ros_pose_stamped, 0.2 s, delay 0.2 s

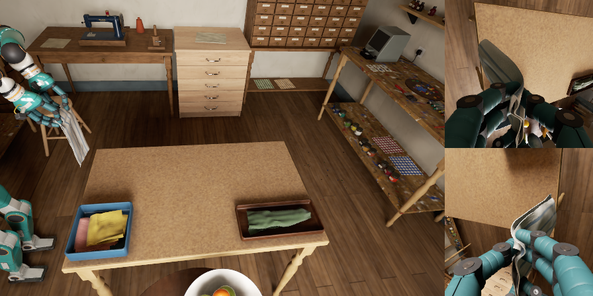R 551 -45 354, 46 15 -87, -89 3 -46, 0, tips 0 -6 146, 12 4 147, -12 5 147. L 555 42 354, 46 -18 -87, 88 -1 47, 0, tips 0 6 146, 12 -6 147, -12 -4 148. Base. Camera 1002 -904 1000, 16 71 -69, 99 -15 7
right_pose: {position: {x: 0.5511, y: -0.0451, z: 0.3542}, orientation: {x: -0.686, y: 0.683, z: -0.117, w: 0.222}}
right_gripper: {position: 0.0000}
right_thumb: {thumb_x: 0.0000, thumb_y: -0.0063, thumb_z: 0.1463}
right_index: {index_x: 0.0115, index_y: 0.0041, index_z: 0.1474}
right_middle: {middle_x: -0.0115, middle_y: 0.0054, middle_z: 0.1475}
left_pose: {position: {x: 0.5549, y: 0.0419, z: 0.3544}, orientation: {x: 0.702, y: 0.665, z: 0.108, w: 0.232}}
left_gripper: {position: 0.0000}
left_thumb: {thumb_x: 0.0000, thumb_y: 0.0061, thumb_z: 0.1464}
left_index: {index_x: 0.0115, index_y: -0.0057, index_z: 0.1473}
left_middle: {middle_x: -0.0115, middle_y: -0.0044, middle_z: 0.1479}
base: {forward: 0.0000, left: 0.0000, turn_left: 0.000}

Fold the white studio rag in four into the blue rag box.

right_thumb: {thumb_x: 0.0000, thumb_y: 0.0171, thumb_z: 0.1334}
right_index: {index_x: 0.0115, index_y: -0.0143, index_z: 0.1377}
right_middle: {middle_x: -0.0115, middle_y: -0.0126, middle_z: 0.1383}
left_pose: {position: {x: 0.5548, y: 0.0419, z: 0.3544}, orientation: {x: 0.702, y: 0.665, z: 0.108, w: 0.232}}
left_thumb: {thumb_x: 0.0000, thumb_y: -0.0180, thumb_z: 0.1327}
left_index: {index_x: 0.0115, index_y: 0.0131, index_z: 0.1376}
left_middle: {middle_x: -0.0115, middle_y: 0.0161, middle_z: 0.1374}
base: {forward: 0.0000, left: 0.0001, turn_left: 0.000}
